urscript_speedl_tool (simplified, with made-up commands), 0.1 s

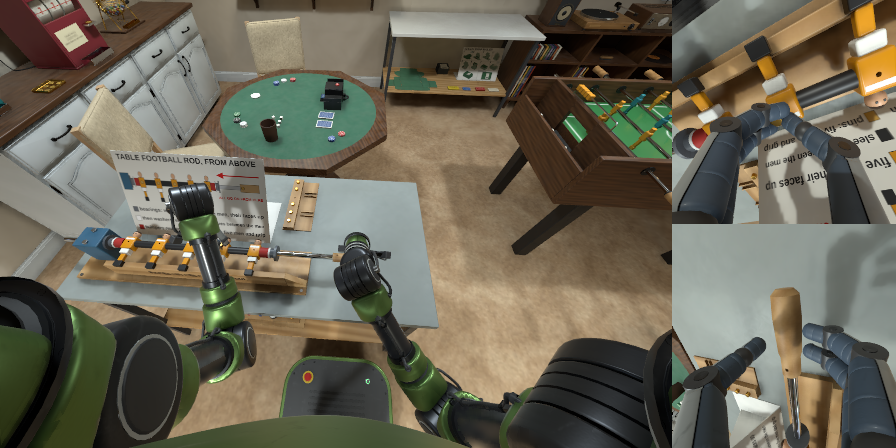R 55 641 332, 3 94 35, -8 35 -93, 37, tips 0 -27 146, 12 27 146, -12 27 146. L -359 633 372, 6 100 -4, -82 8 56, 0, tips 0 6 145, 12 -3 145, -12 -13 148. Base. Camera 1543, 0 82 57, 100 0 0

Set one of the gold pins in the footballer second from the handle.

right: speedl(in_tool([0.000, 0.000, 0.000, 0.00, 0.00, 0.00]), a=5)
right: rq_move(181)
right: set_thumb([0.000, 0.000, 0.000])
right: set_index([0.000, 0.000, 0.000])
right: set_middle([0.000, 0.000, 0.000])
left: speedl(in_tool([-0.001, -0.003, 0.022, 0.00, 0.00, 0.00]), a=5)
left: rq_move(255)
left: set_thumb([0.000, 0.000, 0.000])
left: set_index([0.000, 0.000, 0.000])
left: set_middle([0.000, 0.000, 0.000])
set_base([0.000, 0.000, 0.00])
